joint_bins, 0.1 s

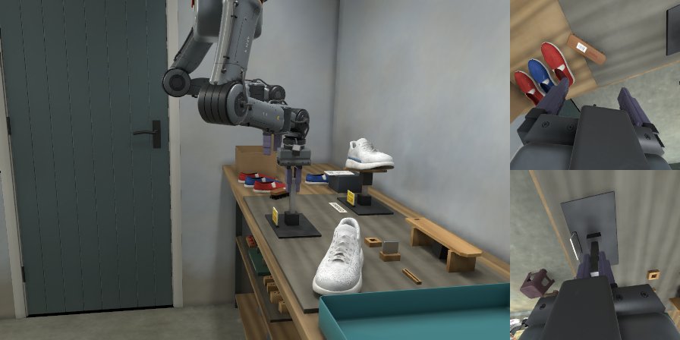R joints -17 18 -48 110 14 -85 -54, 204 -67 137, 0 0 -100, 100 0 0, 16. L joints -39 -4 5 128 6 -89 -45, 210 272 199, 0 0 -100, -55 -84 0, 94. Torso joints 727. Base. Camera -135 -1321 463, 17 96 -21, 99 -17 2

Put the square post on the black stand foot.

128 126 130 123 127 132 127 0 128 128 128 128 128 128 128 255 128 128 128 128
